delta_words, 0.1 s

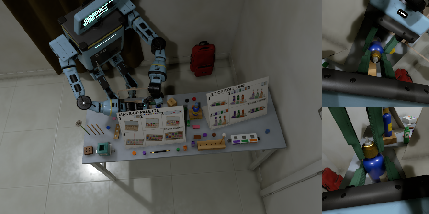R -124 1537 798, 97 21 12, 13 0 -99, 41. L -130 1490 797, 0 100 0, -37 0 93, 24. Base. Camera 1605, -6 89 46, 100 7 0

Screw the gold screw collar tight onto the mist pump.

R right 0 tipaway 0 close 10 L right 0 cw 2 close 10 B500500500
